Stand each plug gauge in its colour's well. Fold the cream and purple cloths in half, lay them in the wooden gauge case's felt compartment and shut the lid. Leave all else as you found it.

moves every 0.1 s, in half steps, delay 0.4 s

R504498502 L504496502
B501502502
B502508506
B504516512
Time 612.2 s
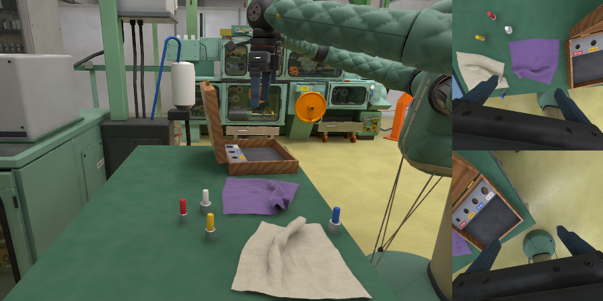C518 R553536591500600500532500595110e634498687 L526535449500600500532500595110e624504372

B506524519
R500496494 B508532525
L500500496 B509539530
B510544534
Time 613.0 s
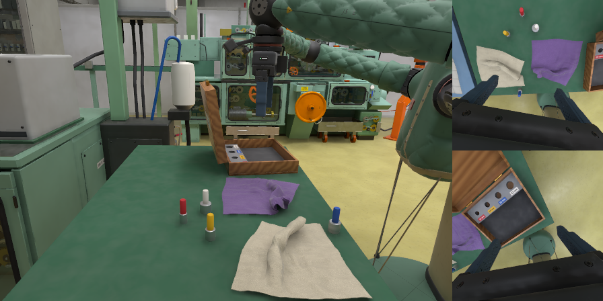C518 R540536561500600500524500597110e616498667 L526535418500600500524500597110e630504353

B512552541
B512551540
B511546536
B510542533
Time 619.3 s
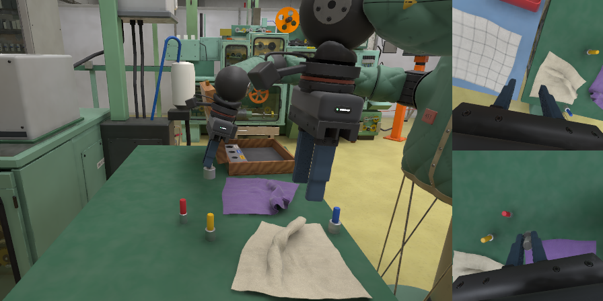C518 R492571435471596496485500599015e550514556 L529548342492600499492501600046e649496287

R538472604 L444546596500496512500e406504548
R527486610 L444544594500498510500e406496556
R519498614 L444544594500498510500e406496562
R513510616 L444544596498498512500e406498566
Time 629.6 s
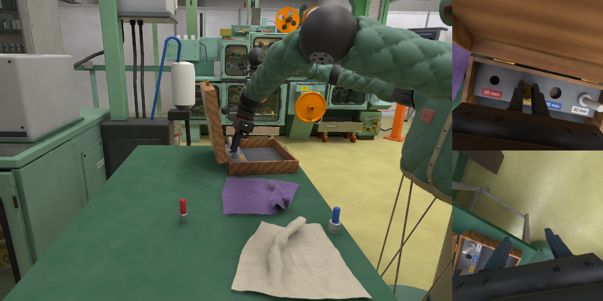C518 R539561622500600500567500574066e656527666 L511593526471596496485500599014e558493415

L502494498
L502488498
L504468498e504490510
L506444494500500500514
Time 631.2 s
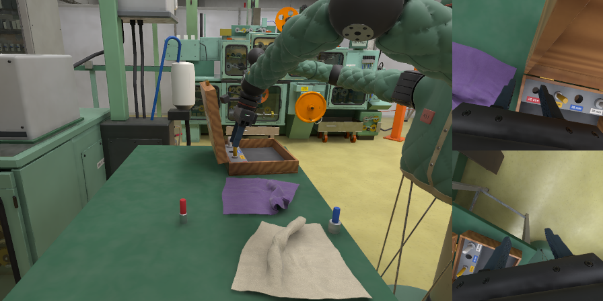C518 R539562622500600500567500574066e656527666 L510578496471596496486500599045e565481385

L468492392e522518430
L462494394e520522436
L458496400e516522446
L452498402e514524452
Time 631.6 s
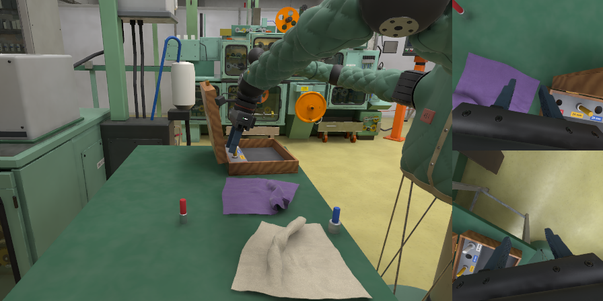C518 R539561622500600500567500574066e656527666 L507577477471596496486500599045e571481367

L446498404e512526460
L442500406e510526466
L440500406e506528472
L440500406e504530474
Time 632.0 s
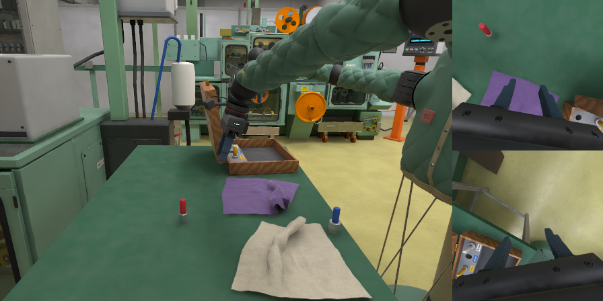C518 R539561622500600500567500574066e656527666 L499576452471596496486500599045e577484351

L444512414e500534480
L448524420e494536488
L466536446e488536498
L484538472e486532504
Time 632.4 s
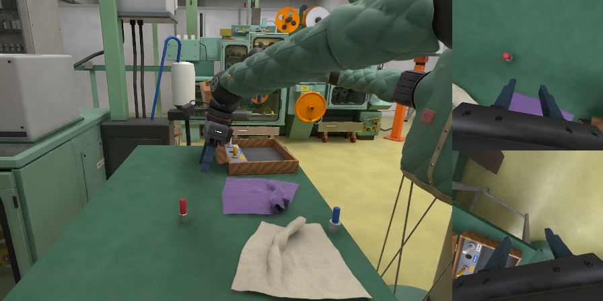C518 R539561622500600500567500574066e656527666 L487576433471596496486500599045e581487341

L498526492500500502500e486520510
Le488512510
hold
hold
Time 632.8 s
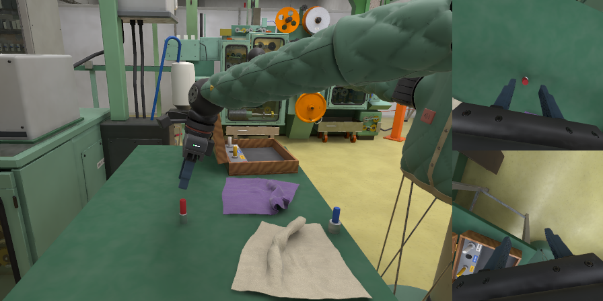C518 R539561622500600500567500574066e656527666 L476581417472596496486500599045e582493336

L500516500
L498534500
L498550500
L498554500500500500490e480530518
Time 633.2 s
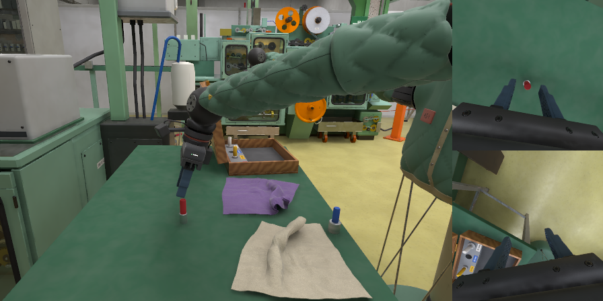C518 R539561622500600500567500574066e656527666 L476585417471596496486500599045e582495336

L500546500
L502530500500500500460
L504516498500500500460
hold
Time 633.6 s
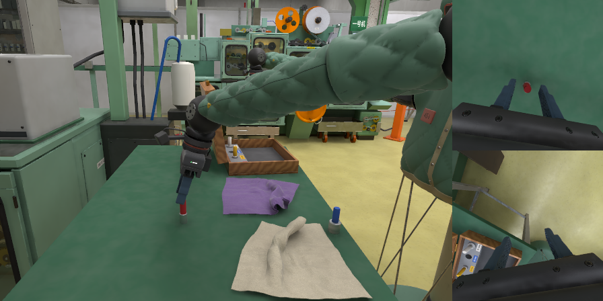C518 R539562622500600500567500574066e656527666 L475591417471596496486500599045e580498337

L502504496
hold
hold
L502480496
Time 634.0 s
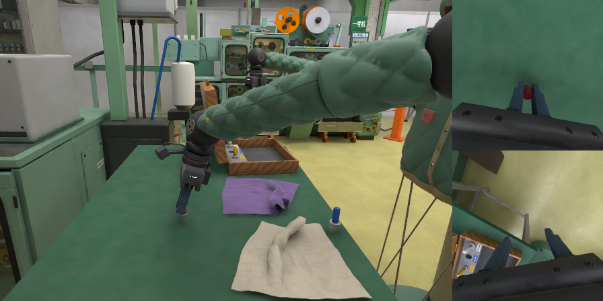C518 R539562622500600500567500574066e656528666 L475598417471596496486500599015e579501338

L502452498
L504416500e506468506
L510398506e508458508
L524398528e504458514
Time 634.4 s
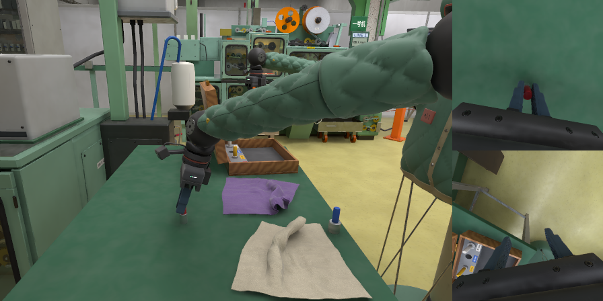C518 R539562622500600500567500574066e656528666 L475598417471596496486500599015e579501338

L540418552e498464522
L554454574e488472534
L562484586e482480542
L568502592e476488546
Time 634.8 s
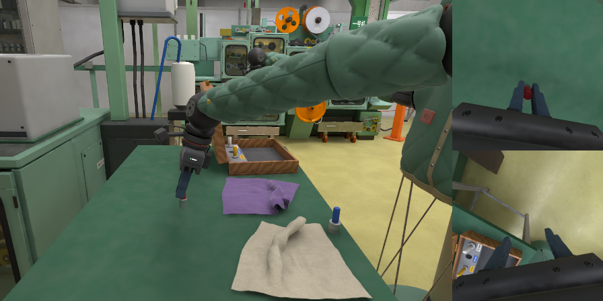C518 R539561622500600500567500574066e656528666 L475585417471596496486500599015e581495337

L568504592e474490550
L566502592e472490554
L564504596e468492562
L558502598e466494568
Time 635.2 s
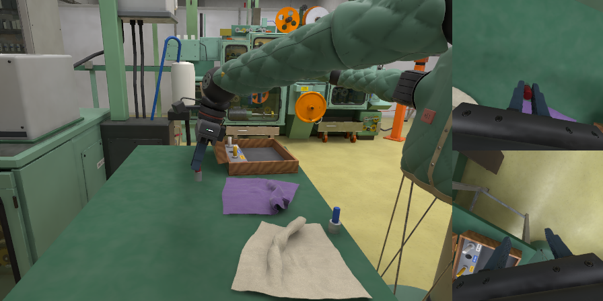C518 R539562622500600500567500574066e656528666 L485574432471596496486500599015e581487341

L554500602e464496578
L548498606e464496584
L542496606e464498590
L538494608502498500500e464500598
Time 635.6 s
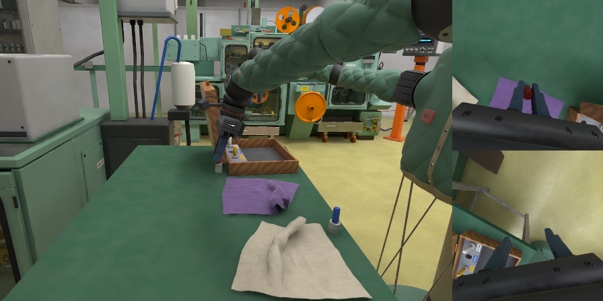C518 R539561622500600500567500574066e656527666 L497575449471596495486500599015e577483350

L534492608e468502598
L531490612e468506604
L528494606e472508602
L522510598e472516598
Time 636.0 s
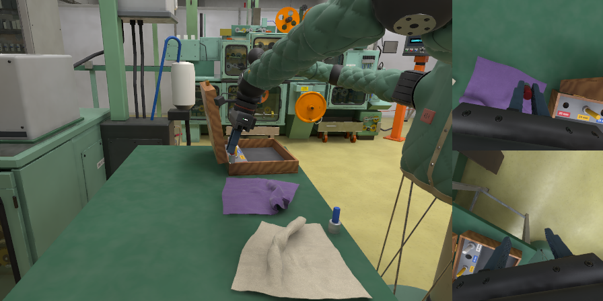C518 R539562622500600500567500574066e656527666 L507576473471596495486501599015e571480366

L512526584e474526590
L502540552
L494542522
L494526500
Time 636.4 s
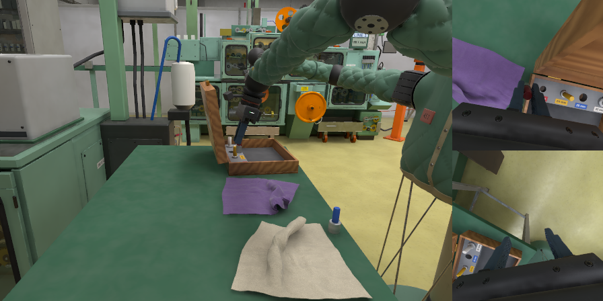C518 R539562622500600500567500574066e656527666 L513575496471596495485500599015e566479384

hold
hold
hold
hold
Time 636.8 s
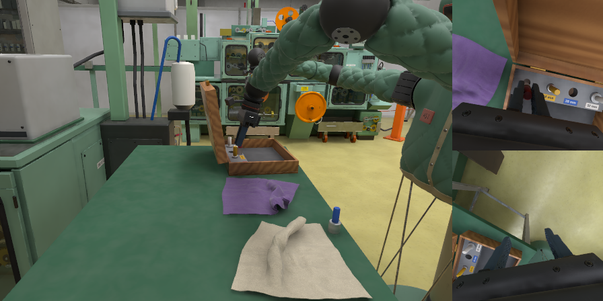C518 R539562622500600500567500574066e656527666 L514582508471596495485500599015e563483396

hold
L500514502
L500530504
L502536504
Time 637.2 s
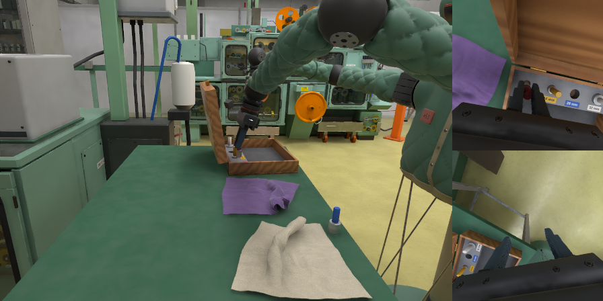C518 R539561622500600500567500574066e656527666 L514584508471596496485500599015e562484396

L502528500e490524520
L502522498e492520518
L502516498
L504508498
